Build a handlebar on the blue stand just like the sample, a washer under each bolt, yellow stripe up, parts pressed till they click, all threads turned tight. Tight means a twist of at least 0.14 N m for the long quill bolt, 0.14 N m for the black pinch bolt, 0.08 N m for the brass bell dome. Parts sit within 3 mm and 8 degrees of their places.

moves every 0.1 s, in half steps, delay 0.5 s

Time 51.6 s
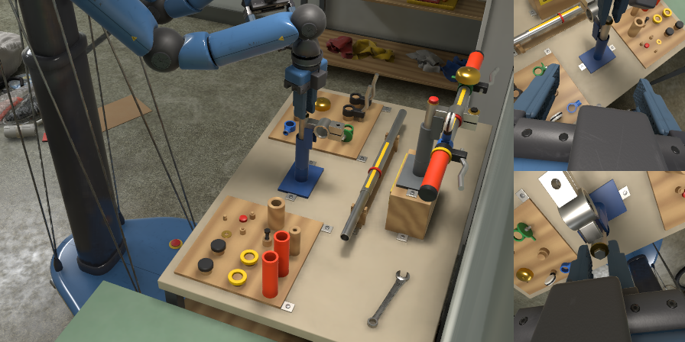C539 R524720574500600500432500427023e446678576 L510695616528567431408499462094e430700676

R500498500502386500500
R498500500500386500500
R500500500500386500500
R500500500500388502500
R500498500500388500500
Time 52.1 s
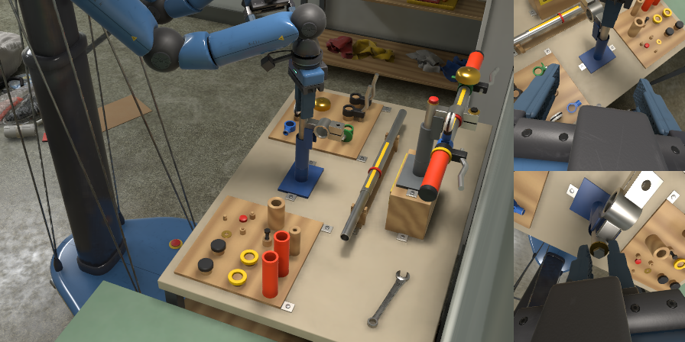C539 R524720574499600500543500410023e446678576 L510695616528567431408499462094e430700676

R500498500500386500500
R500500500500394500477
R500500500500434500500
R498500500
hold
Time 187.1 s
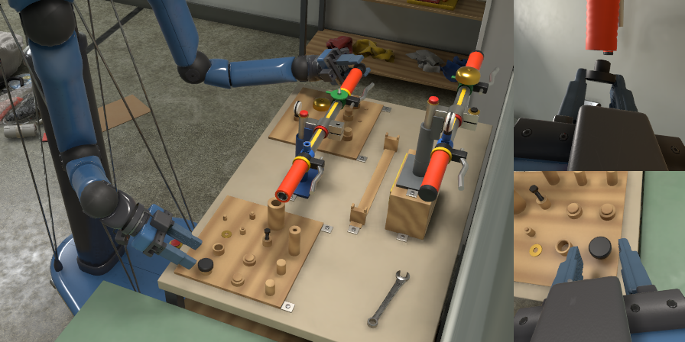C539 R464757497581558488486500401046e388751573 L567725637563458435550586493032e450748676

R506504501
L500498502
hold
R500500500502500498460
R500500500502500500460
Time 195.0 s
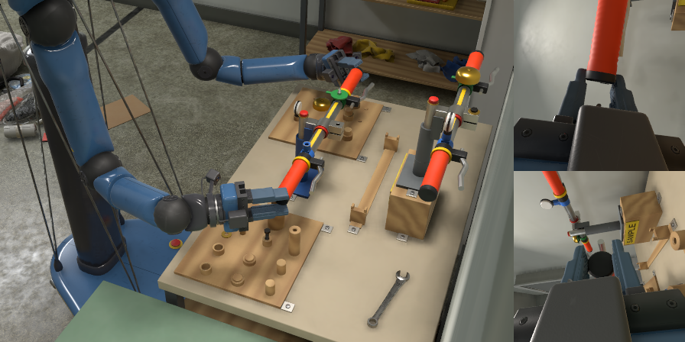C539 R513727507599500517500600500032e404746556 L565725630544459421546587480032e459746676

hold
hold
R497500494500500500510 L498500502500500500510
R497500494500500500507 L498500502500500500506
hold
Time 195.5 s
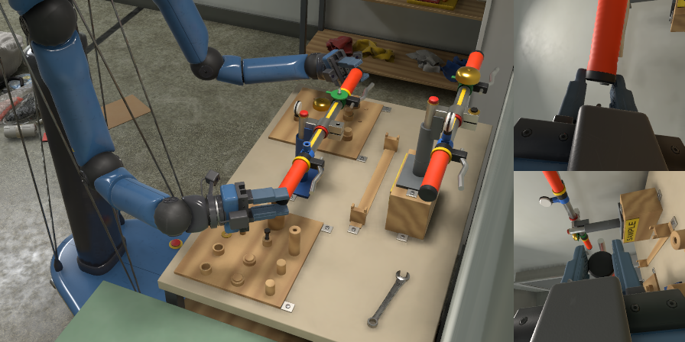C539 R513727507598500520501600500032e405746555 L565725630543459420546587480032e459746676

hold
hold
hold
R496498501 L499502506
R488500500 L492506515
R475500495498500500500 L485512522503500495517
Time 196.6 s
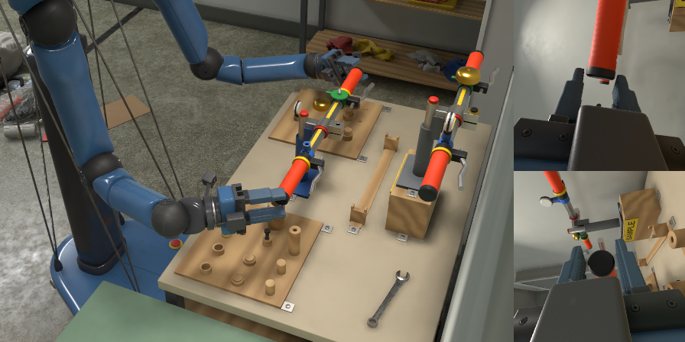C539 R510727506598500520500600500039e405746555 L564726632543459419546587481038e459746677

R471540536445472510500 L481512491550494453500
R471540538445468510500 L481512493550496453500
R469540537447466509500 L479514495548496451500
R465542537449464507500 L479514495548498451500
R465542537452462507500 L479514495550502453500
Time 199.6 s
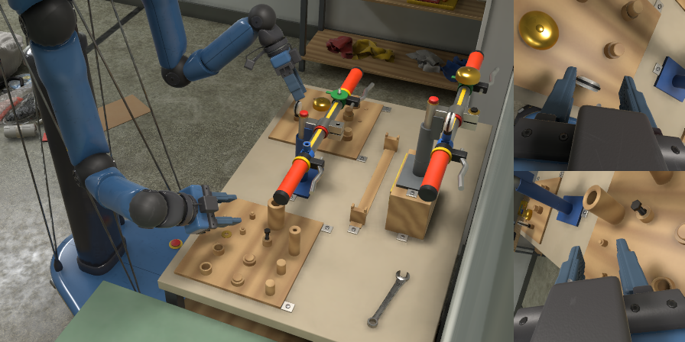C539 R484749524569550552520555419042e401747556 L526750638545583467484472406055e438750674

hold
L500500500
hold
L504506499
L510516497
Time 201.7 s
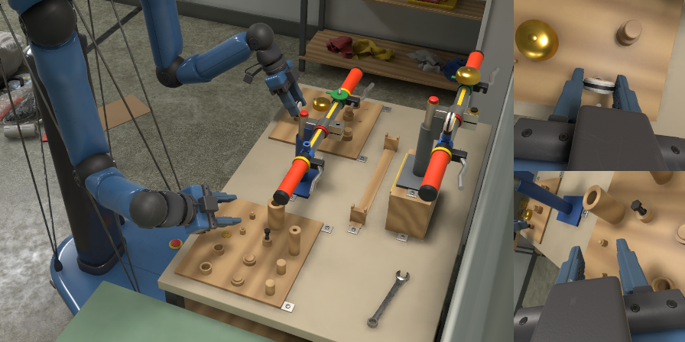C539 R484749524569550552520555419042e401747556 L525761638546587481462500407039e434751674

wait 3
R500496500 L500496500
R500490500e500488500 L500488500e498490500
R500478500e500476500 L500478500e498476500
R500468500e500466502 L500470500e498466500
R500460500e500462500 L498460500e498462500
R500452500e502458498 L498450500e502460500
R498450502e502458498 L500450500e504458499
R498454500e500458500 L500454500e504458499
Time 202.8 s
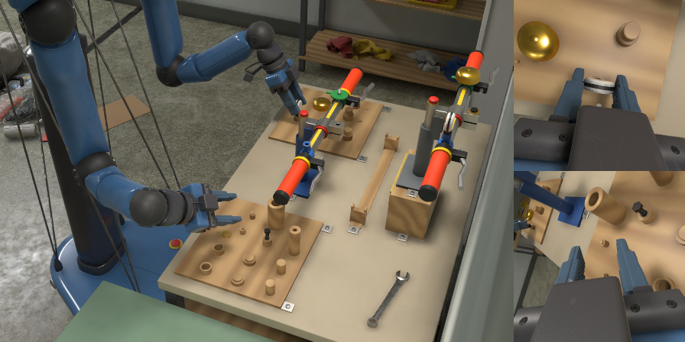C539 R484748524569550552520555419042e401746556 L525759638546587481462500407038e434750674

R500458500e500458500 L500458500e500460500
R500458500e500460500 L500458500e500460500
R500458500e500460500 L500458500e500460500
R500462500e500460500 L500462500e498460500
R500460500e500460500 L500460500e498460500
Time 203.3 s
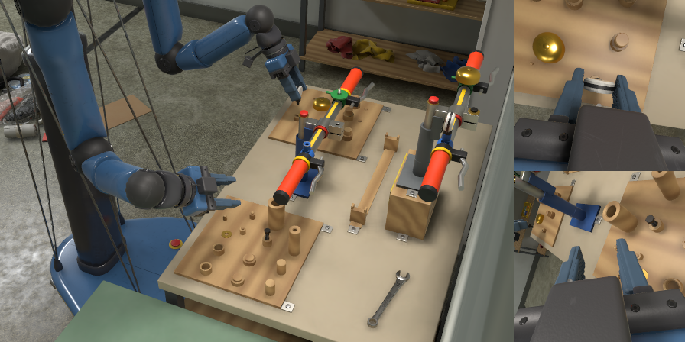C539 R484735524569550552520555419042e401735556 L525747638546587481462500407038e435739674

R500458500e500460500 L500458500e500460500
R500458500e500460500 L500458500e500460500
R500462500e500460500 L498462502e498460500
R500462500e500460502 L498462502e496460501
R498458502e500460500 L500458500e500460500
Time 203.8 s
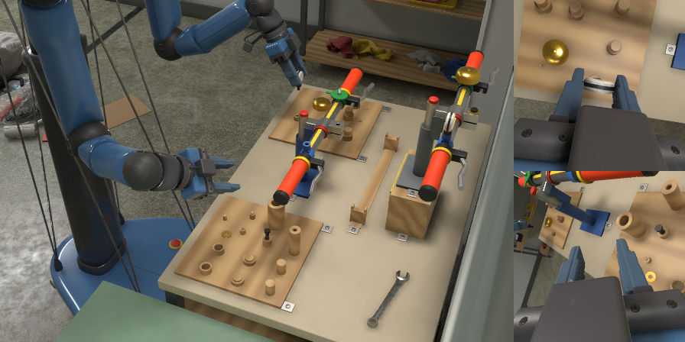C539 R484724524569550552520555419042e401724555 L525736638546587481462500407038e435728674

R498460502e500460500 L500460500e500460500
R500460500e500460500 L500460500e500460500
R500460500e500460500 L500460500e498460500
R500460500e500460500 L500460500e500460500
R500464500e500460500 L500464500e496460501
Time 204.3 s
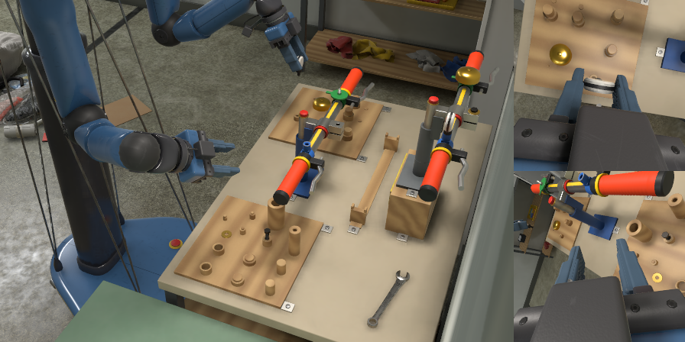C539 R484713524569550552520555419042e401713555 L525724638546587481462500407038e435716674

R500472500e498462502 L500472500e492460503
R500484500e498476502 L500484500e494474503
hold
hold
R500498500
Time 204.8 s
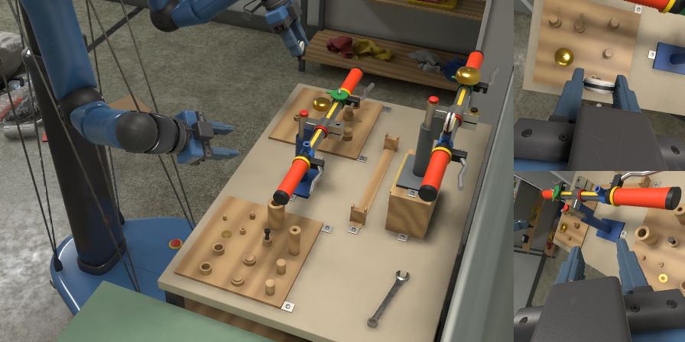C539 R484701524569550552520555419042e401702556 L525713638546587481462500407038e435705674

hold
hold
L500498484498502500500
L503496463498504500500
L509496434498504502500
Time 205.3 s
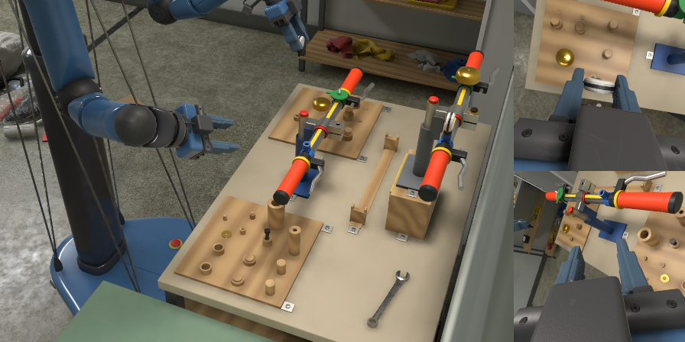C539 R484699524569550552520555419042e401696556 L525711638546587481462500407038e434700674

L511496408498506502500
L511494391498506502500
L510492385498506500500
L508492386
L506490386
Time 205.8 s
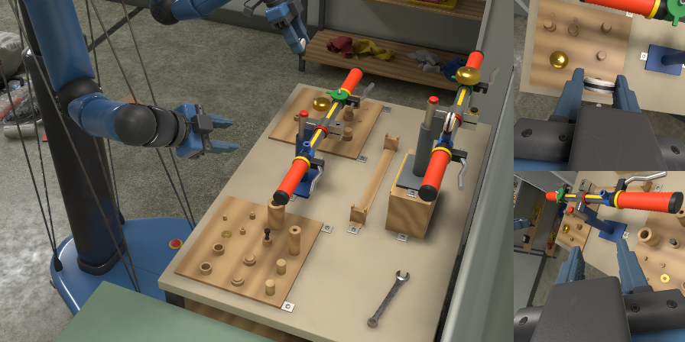C539 R484699525569550552520555419042e401696556 L526710632545587480461499408038e436700673

L504490386
L503492389500498500500
L500494387
L498494385500498498500
L494498388500498498500
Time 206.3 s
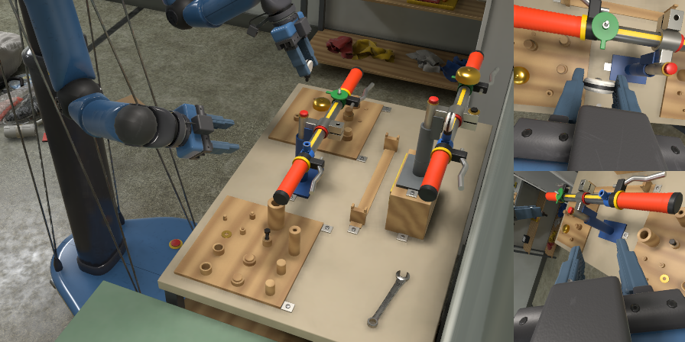C539 R485699524569550552520555419042e401696556 L529709605543587478457498410038e448697661

L490500388500498498500
L487500395500498498500
L487500405500498498500
L490500429
L496500456500500498500
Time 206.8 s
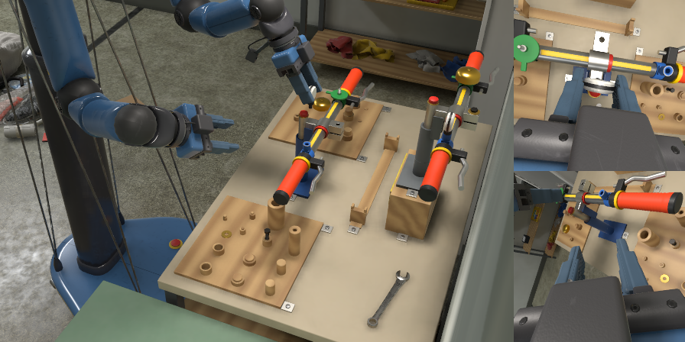C539 R485699524569550552520555419042e401696556 L529707569545587479459499409038e457689642

L499500482
hold
hold
hold
hold
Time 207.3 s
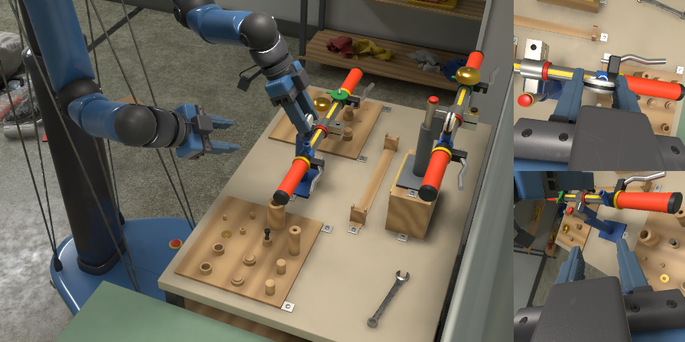C539 R484699524569550552520555419042e401696556 L525708544546586480460500408038e459677624

hold
L498500502
hold
hold
hold
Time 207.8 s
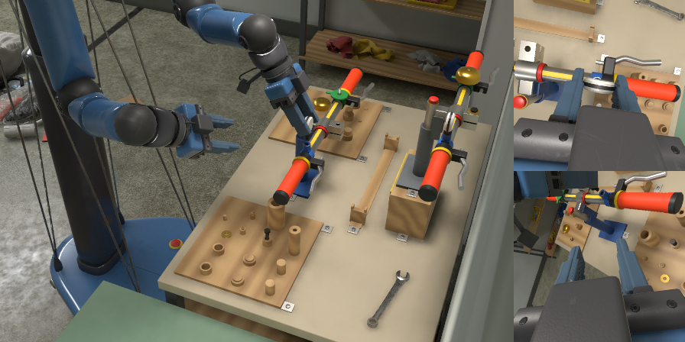C539 R484699524569550552520555419042e401696556 L525708543547586480460500408038e460676623

L502504500
L504510497498498502500
hold
hold
hold
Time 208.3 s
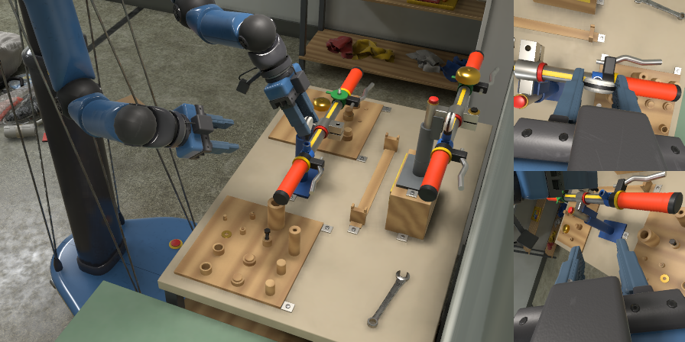C539 R484699524569550552520555419042e401696556 L525708543547586480460500408038e459676623

L500500500
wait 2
L500500500
L500502500502500502500
L500506500
L500506500
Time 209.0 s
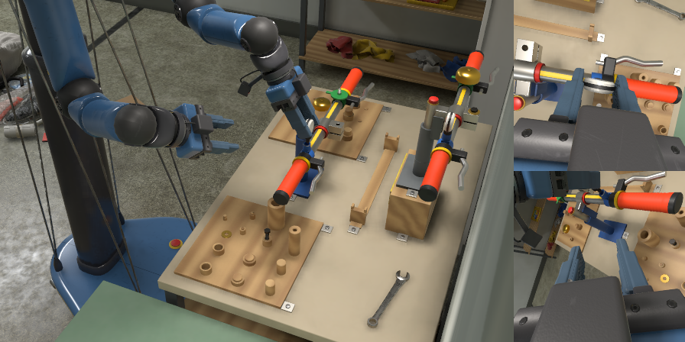C539 R484699524569550552520555419042e401696556 L526709543546587480461499408038e460676623

L500510500
L500512500
hold
hold
L502508500500500500500
hold
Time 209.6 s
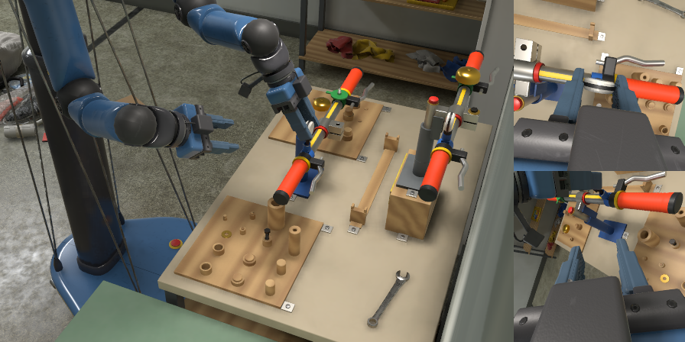C539 R484699524569550552520555419042e401696556 L526710543545587481461500408038e460676622

L502500500
L502502500
L502506500
L502512500
L502516500
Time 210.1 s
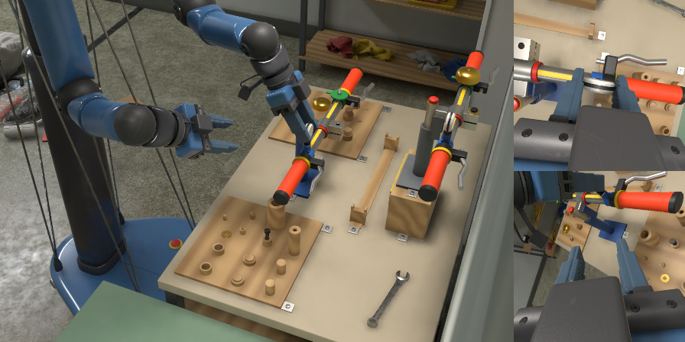C539 R484699524569550552520555419042e401696556 L525712543545587481461500408038e460676623

L502520500
L502528500
L502532500
L502534500
hold
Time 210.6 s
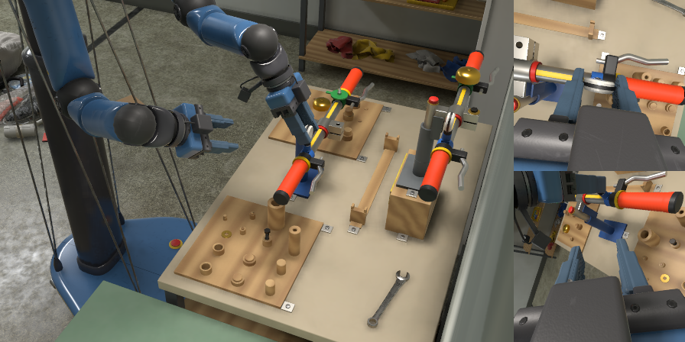C539 R484698524569550552520555419042e401696556 L525713543545587480461500408038e460676623

hold
hold
L502516502
L502498502
L504496499
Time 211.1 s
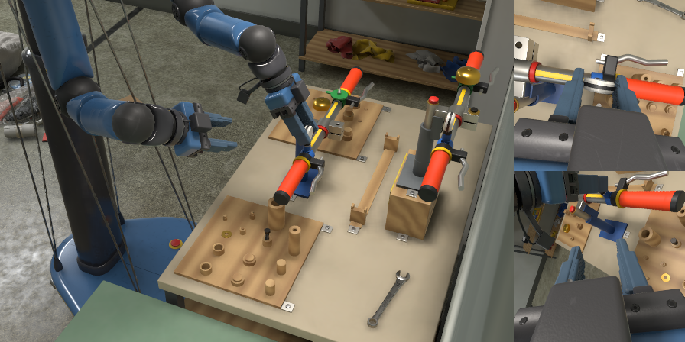C539 R484698525569550552521555419042e401696556 L525714543547586479461499408038e459676623

L502496500
hold
hold
hold
hold
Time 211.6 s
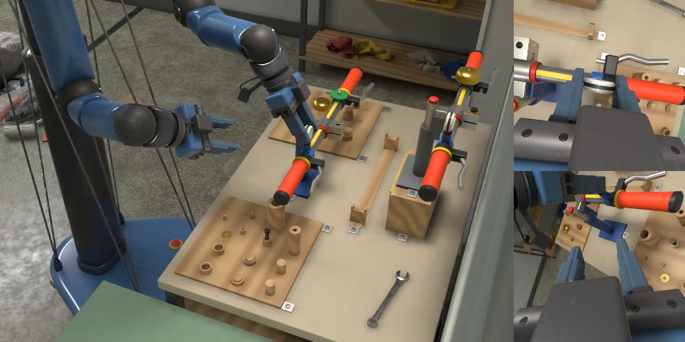C539 R484699524569550552520555419042e401696556 L525713543545587480461500408038e460677623

L502500498
L502500498
hold
hold
hold
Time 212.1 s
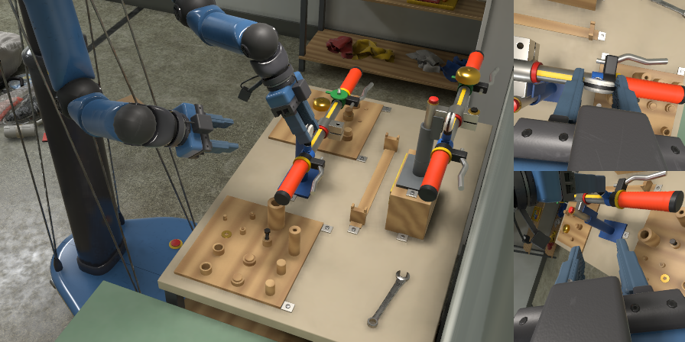C539 R484698524569550552520555419042e401696556 L526713543546587480461500408038e460676623

L502504498
L502508498
L502514498
L500524500
L502534500
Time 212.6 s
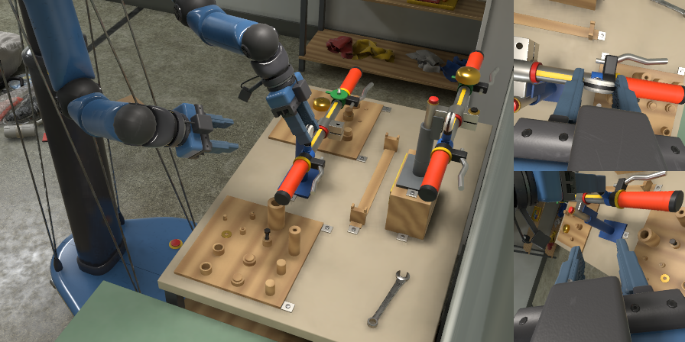C539 R484698524569550552520555419042e401696556 L526713543545587481461500408038e460676623

L502544500
L502548500
L502550498
hold
hold
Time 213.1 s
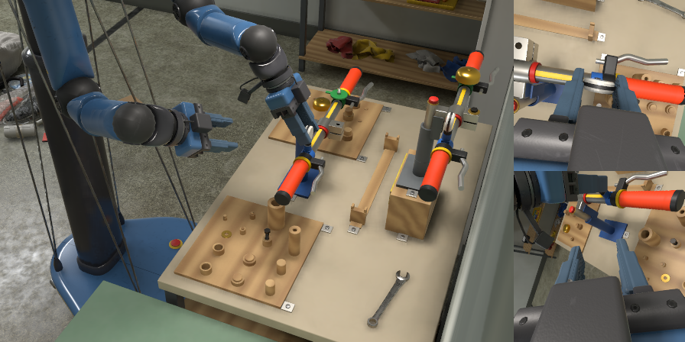C539 R484698525569550552521555419042e401696556 L526714543547586480461499408038e460676623

hold
L502524500
L502502500
L502496500
hold
hold
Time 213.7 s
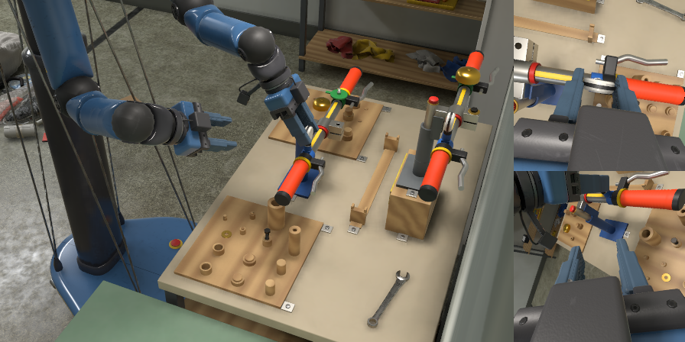C539 R483698525570550552521555419042e401696556 L526714543548585479461500408038e459676623

hold
L502496498500502500510
L502496498500502500507
hold
hold
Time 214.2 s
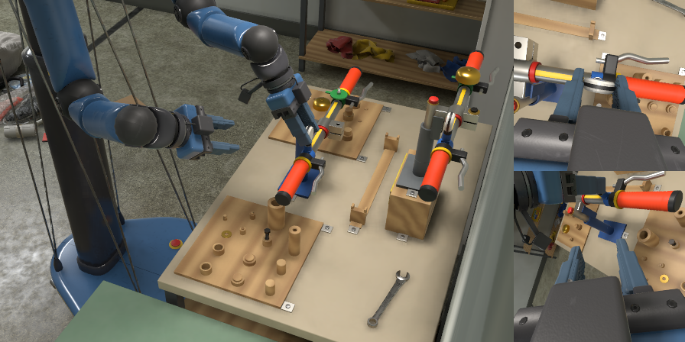C539 R485699524569550552520555419042e401696556 L526714543546587481461500408038e460677623

hold
hold
L496500503
L494494503
L490484503500500500525
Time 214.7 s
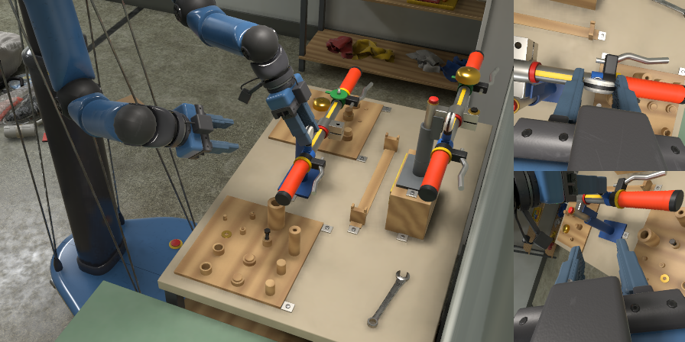C539 R484698524569550552520555419042e401696556 L526714543546587481461500408038e460676623

L483468508
L476460516500496502500
L480468529495486507500
L488482546491474511500
L499504567486460518500
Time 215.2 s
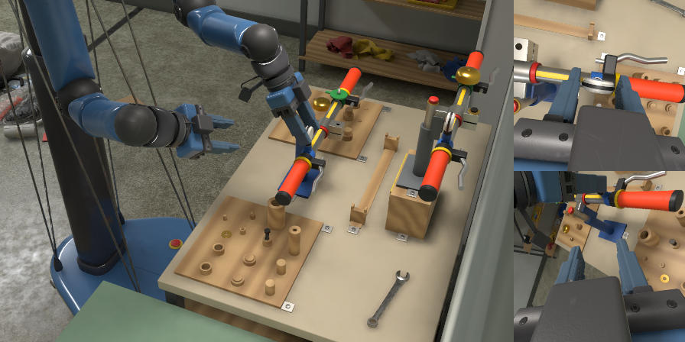C539 R485699524569550552520555419042e401696556 L526713543546587480461500408045e460676623

L507520582483450523500
L511530591483444525500
L511532591483442525500
L509534590485442524500
L505536590487440522500
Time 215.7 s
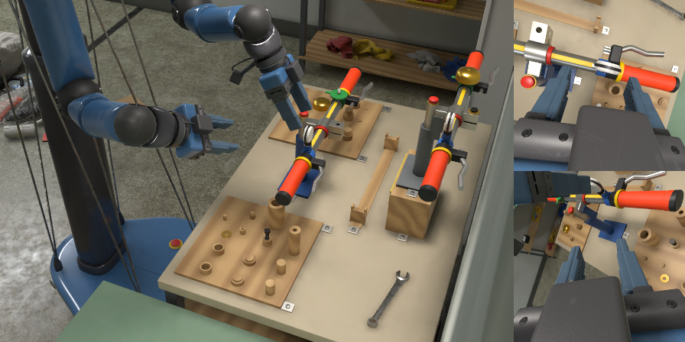C539 R484699524569550552520555419042e401696556 L521705549543588482471495405070e458679626

L503538591489440522500
L503540592491440523500
L505544590493440521500
L506546588495440521500
L508546586495440519500
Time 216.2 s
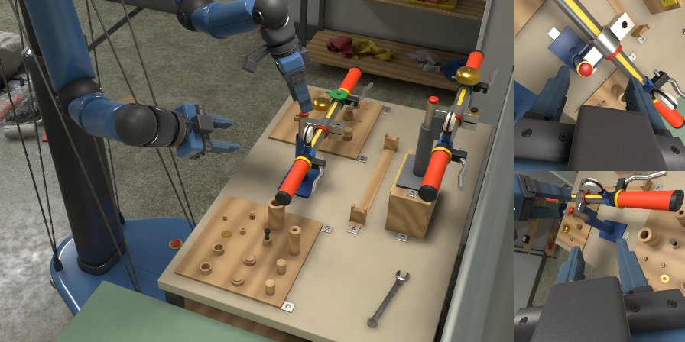C539 R485699524569550552520555419042e401696556 L524712574531594487526478406070e459687639

L510544585494440517500
L516542583496438515500
L521542580496436513500
L523542576495434511500
L525542575495434509500
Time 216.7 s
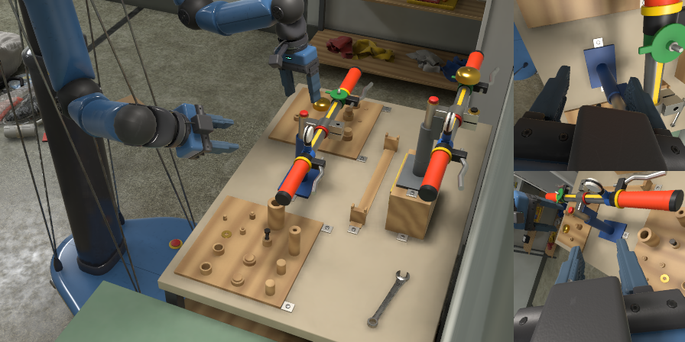C539 R484699524569550552520555419042e401696556 L525724599516598492577483439070e458692652

L527542575495436509500
L529540575497436508500
L529542575499434506500
L529546575499436504500
L526550573503440506500
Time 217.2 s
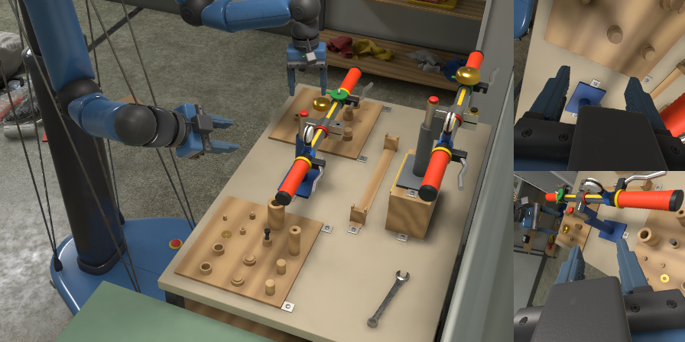C539 R484699524569550552520555419042e401696556 L530736621506600494600493496070e457694662

L526552567509446507500
L517542550509462505500
L510528531508480501500
L504514516506492501500
L501502504502498500500
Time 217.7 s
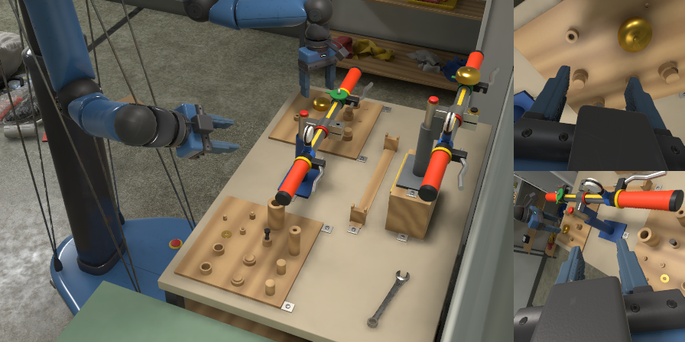C539 R484699524569550552520555419042e401696556 L538749642503600493583502556070e459694668

hold
hold
hold
hold
L500512500
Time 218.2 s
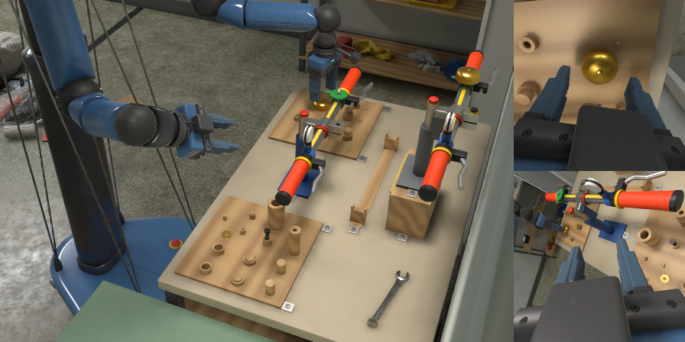C539 R485699524569550552520555419042e401696556 L543759654500600500562500579070e464693669

L500526500
L498536500
L498540500
L500530500
L502518500
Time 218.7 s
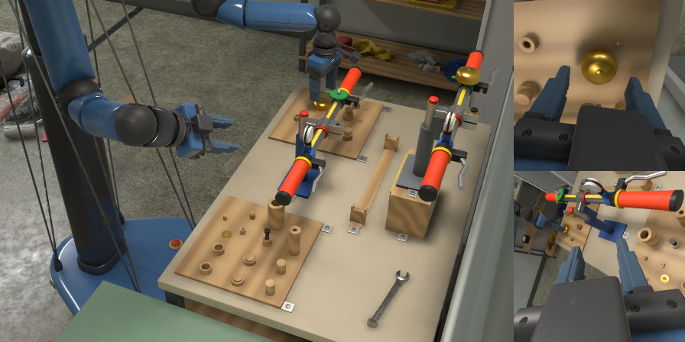C539 R484699524569550552520555419042e401696556 L543759654500600500562500579070e464693669

L500508500
hold
L498498500500498500477
hold
hold
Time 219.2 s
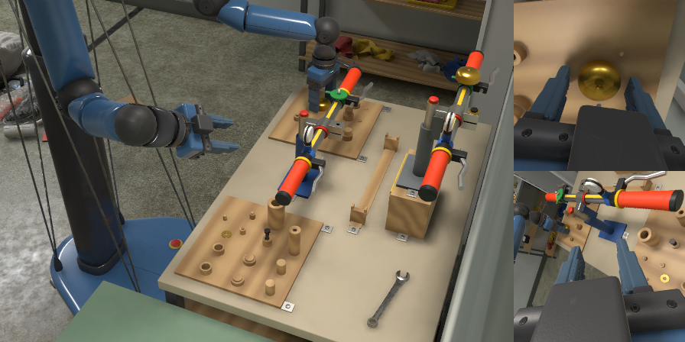C539 R484699524569550552520555419042e401696556 L542768654500600500562500579070e466692669

L500500500
hold
hold
hold
hold
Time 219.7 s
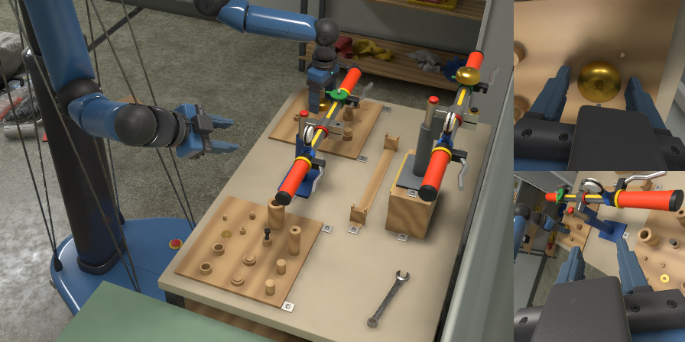C539 R484699524569550552520555419042e401696556 L542769654500600500561500579070e466692669

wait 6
L498488500
L500474498
L502456486496498503500
L502436471492498503500
L502420453490500503500
L499414437490502503500
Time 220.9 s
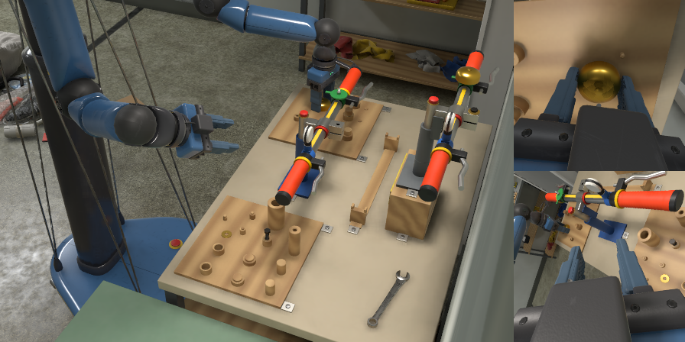C539 R484699524569550552520555419042e401696556 L542768654500600500561500579051e466692669

L498412430492506501500
L496414428494512499500
L496414428495514497500
L498414428495514495500
L502418425495516495500
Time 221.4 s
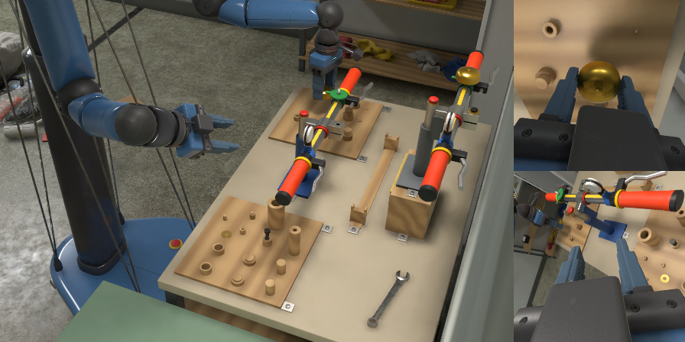C539 R484699524569550552520555419042e401696556 L543752646498600494561505579051e465692668

L507422420497516492500
L516432415499514490500
L524444412501512492500
L520462414508510499500
L513482421515510506500
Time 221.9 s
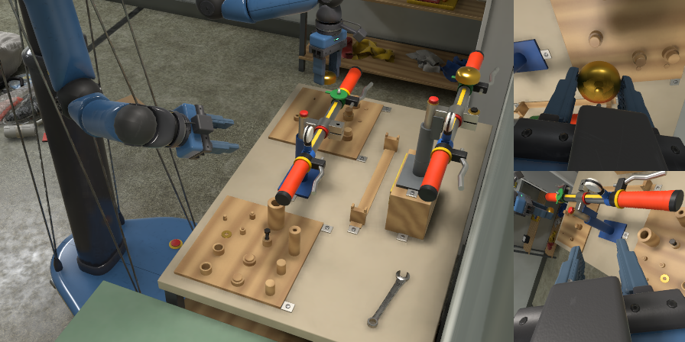C539 R484699524569550552520555419042e401696556 L542730628500599490569507572051e468690661

L506496443515506506500
L500502470511504505500
L499502490506502503500
L498500498
hold
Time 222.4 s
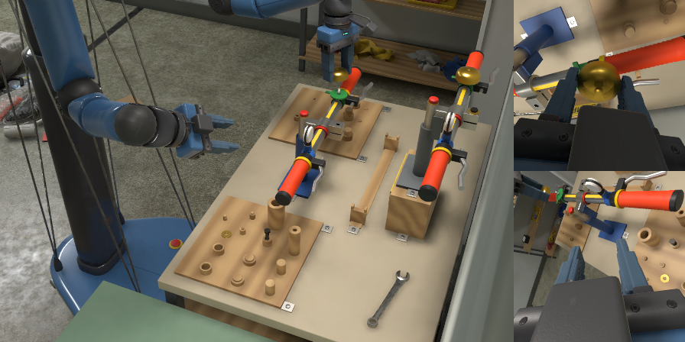C539 R484699524569550552520555419042e401696556 L546713602504600493578502562051e478681648

hold
L500508502
L500516502498500498500
L500520502
L500518502
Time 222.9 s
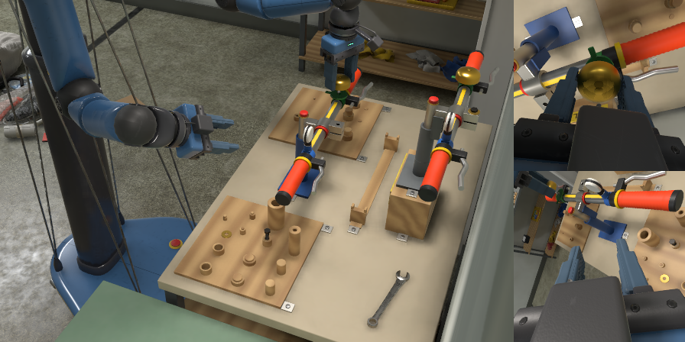C539 R484699524569550552520555419042e401696556 L546713596500600501580500560051e482674640

L500514500
L500512500
hold
L500500502
hold
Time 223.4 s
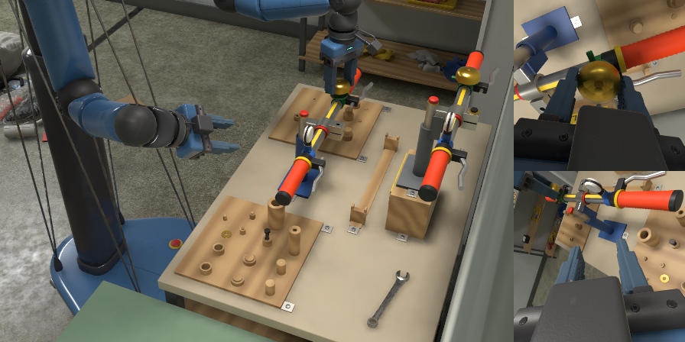C539 R485699524569550552520555419042e401696556 L546717596501600499580500560051e481675641

hold
L500500502502546500500
L500500502502592500500
L500500502500606500500
L500500502500606500500
L500500502502606498500
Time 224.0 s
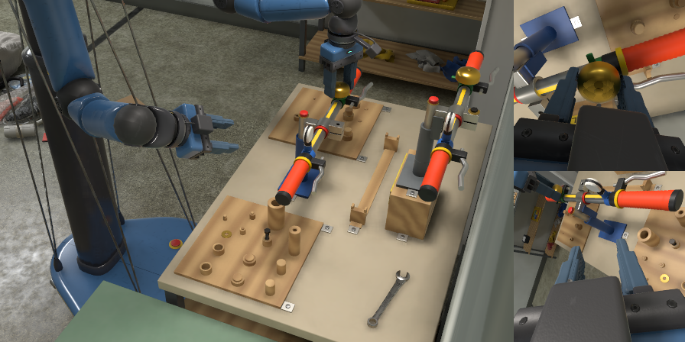C539 R484699524569550552520555419042e401696556 L546719596501600499580500560051e481675641

L500500502502606498500
L500500502502608500500
L500500502500608500500
L500500502500606500500
L500500502502606500500
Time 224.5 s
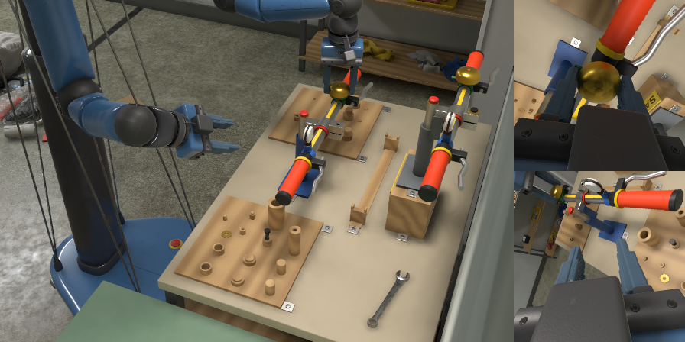C539 R484699524569550552520555419042e401696556 L546719596501600499598499479051e481675641

L500500502500608498500
L500500502500608498500
L498500502502606500500
L498500502502608500500
L500500502502608500500
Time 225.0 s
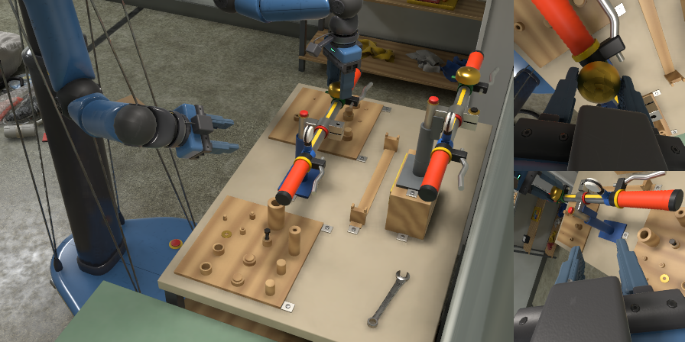C539 R484699524569550552520555419042e401696556 L546719596500600500542499409051e481675641

L500500502502606500500
L500500502502606500500
L500500502502606498500
L500500502500608498500
L500500502500608500500
